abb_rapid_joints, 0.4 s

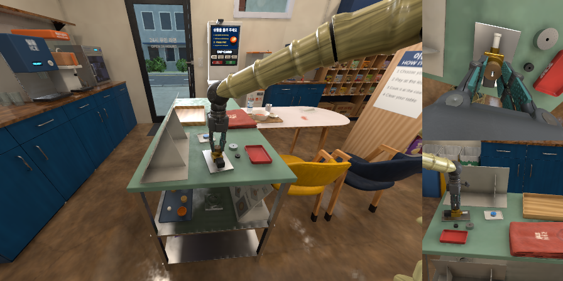R joints 145 19 42 105 -41 -63 44, 680 -38 89, 0 0 -100, 13 -99 0, 30. Torso joints 428. Camera 141 -2 440, 86 -1 -51, -2 -100 0
MoveAbsJ [144.8,18.9,42.0,105.0,-40.6,-63.4,43.5], vmax, fine, tool0;
g_MoveTo 30.0;
Set_torso [428.3];

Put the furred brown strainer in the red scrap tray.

MoveAbsJ [146.7,20.5,42.8,103.2,-39.5,-67.5,41.7], vmax, fine, tool0;
g_MoveTo 20.5;
Set_torso [430.2];
